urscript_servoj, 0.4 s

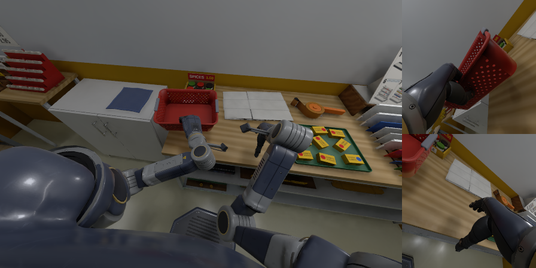R joints -58 33 50 117 -27 -98 -10, 459 -117 177, 0 0 -100, 100 0 0, 96, tips 15 -12 123, 21 106 124, 4 106 125, -13 107 122, -28 104 102. L joints 47 25 -98 114 -51 -100 53, 466 193 168, 39 54 -74, -80 -20 -57, 0, tips 14 -34 124, 17 -47 124, 5 -50 124, -13 -52 122, -28 -60 109. Torso joints 653. Base. Head 17 54. Camera 103 21 654, 56 17 -81, 30 -96 0
servoj([-1.0128, 0.5757, 0.8738, 2.0498, -0.4788, -1.7085, -0.1706]) # right
rq_move(0) # right
set_thumb([0.015, -0.012, 0.123]) # right
set_index([0.021, 0.106, 0.124]) # right
set_middle([0.004, 0.106, 0.125]) # right
set_ring([-0.013, 0.107, 0.122]) # right
set_little([-0.028, 0.104, 0.102]) # right
servoj([0.8117, 0.4441, -1.7042, 1.9818, -0.8959, -1.7402, 0.9198]) # left
rq_move(255) # left
set_thumb([0.014, -0.034, 0.124]) # left
set_index([0.017, -0.047, 0.124]) # left
set_middle([0.005, -0.050, 0.124]) # left
set_ring([-0.013, -0.052, 0.122]) # left
set_little([-0.028, -0.060, 0.109]) # left
set_torso([0.653])
set_base([0.000, 0.000, 0.0000])
set_head([0.2995, 0.9453])

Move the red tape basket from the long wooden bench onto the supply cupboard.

servoj([-1.0142, 0.5749, 0.8732, 2.0510, -0.4799, -1.7090, -0.1697]) # right
servoj([0.8152, 0.4441, -1.7095, 1.9829, -0.8999, -1.7401, 0.9221]) # left
set_thumb([0.017, -0.052, 0.118]) # left
set_index([0.019, -0.037, 0.120]) # left
set_middle([0.005, -0.047, 0.122]) # left
set_ring([-0.012, -0.050, 0.121]) # left
set_little([-0.027, -0.061, 0.109]) # left
set_base([0.013, 0.116, 0.0370])
